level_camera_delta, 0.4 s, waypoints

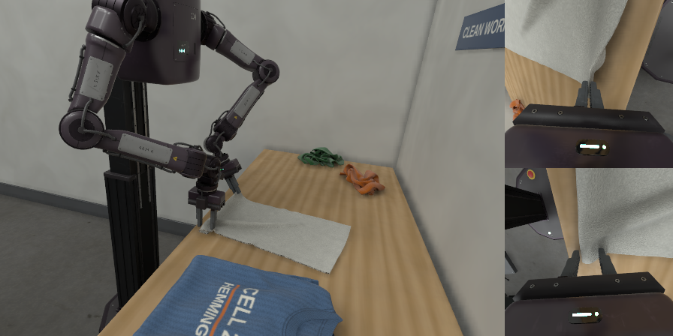R -118 547 886, 0 100 0, 96 0 -30, 36. L -29 526 1110, 48 86 -14, -82 51 26, 4. Base. Camera 1372, 2 36 93, 100 -7 0

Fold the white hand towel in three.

R501506500500500500500 L500500500500500500496 B500500500
